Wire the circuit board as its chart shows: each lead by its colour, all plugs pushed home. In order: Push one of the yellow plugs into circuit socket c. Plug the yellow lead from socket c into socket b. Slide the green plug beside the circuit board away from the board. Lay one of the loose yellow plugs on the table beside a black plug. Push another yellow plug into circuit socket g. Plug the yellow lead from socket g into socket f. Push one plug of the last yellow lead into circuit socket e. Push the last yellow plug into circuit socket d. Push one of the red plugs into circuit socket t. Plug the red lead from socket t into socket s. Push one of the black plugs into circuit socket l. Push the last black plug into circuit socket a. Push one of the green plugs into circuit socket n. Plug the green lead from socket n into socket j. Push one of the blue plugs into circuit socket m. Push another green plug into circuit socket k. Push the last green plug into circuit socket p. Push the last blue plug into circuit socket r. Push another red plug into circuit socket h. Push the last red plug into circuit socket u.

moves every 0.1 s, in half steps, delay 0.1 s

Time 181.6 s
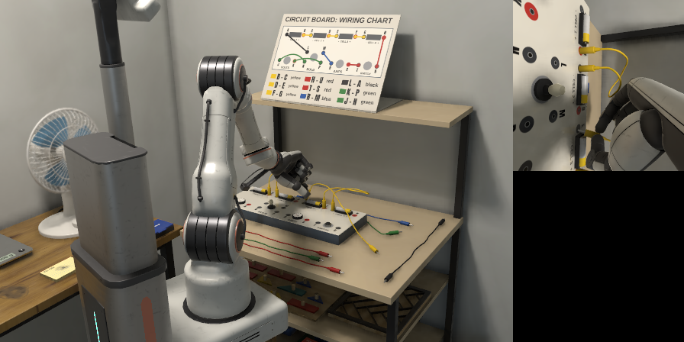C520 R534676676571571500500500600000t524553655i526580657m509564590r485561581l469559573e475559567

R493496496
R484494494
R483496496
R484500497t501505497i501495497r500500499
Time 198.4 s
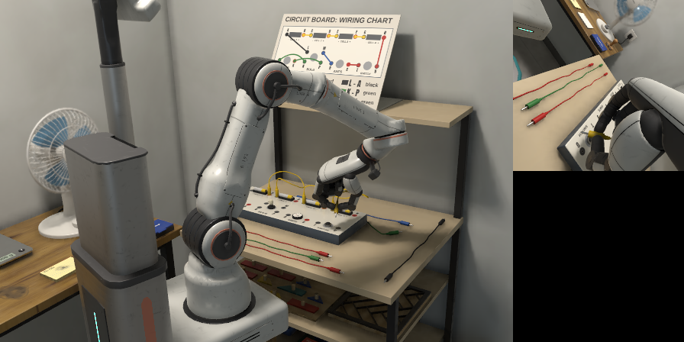C520 R544665622508596526410496544000t524552654i527578657m510564589r485561580l468560572e493556547

R423494574510540488500
R425498572513540488500
R429500571515540486500
R436498569516540487500
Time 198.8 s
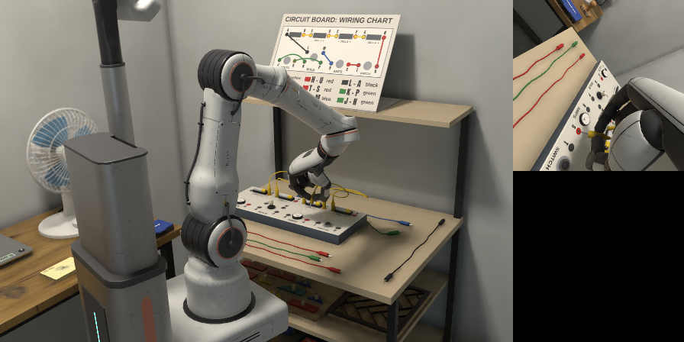C520 R529664638526593527427501569000t524552654i527578657m510564589r485561580l468560572e476552539

R448498569515538489500
R463500568513536488500
R478500571513538485500
R494498574513538485500
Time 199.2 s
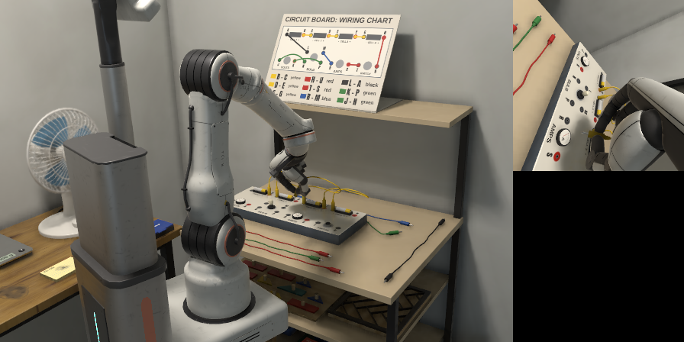C520 R522665654543587524451500587000t524552654i527578657m510564589r485561580l468560572e470551537

R503500574512540484500
R508500573510540482500
R507504572507540482500
R505508568504542483500
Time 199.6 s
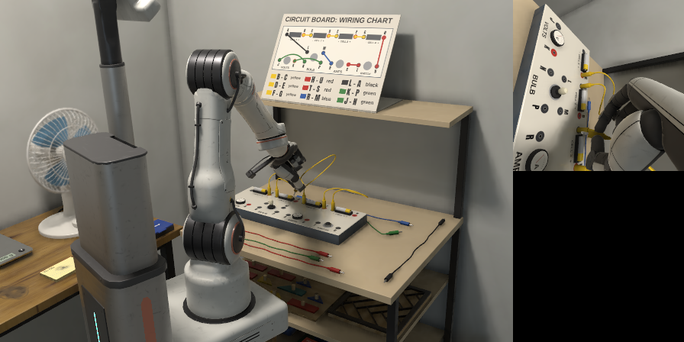C520 R525667669558580513480499598000t524552654i527578657m510564589r485561580l468560572e472553549

R503520564500542482500
R501532554500540482500
R499536544502536483500
R497528534502528486500
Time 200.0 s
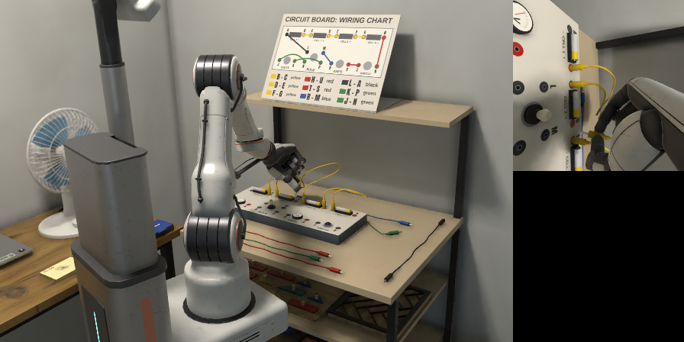C520 R527674680568572490514501599000t524552654i527578657m510564589r485561580l468560572e472560569

R496514520501516490500
R496504507
hold
Rt501505498i500495498r500501499
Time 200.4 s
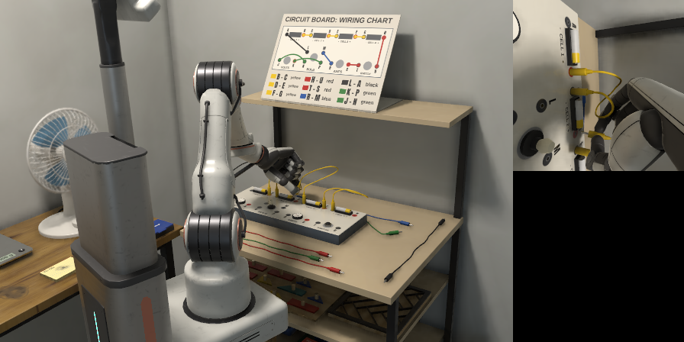C520 R526675682570570487518500598000t524552654i527578657m510564589r485561580l468560572e471563575

R498498499i500496498
Rr501500500
Rm500500501r500500501
R498498496l501499501
R495502490
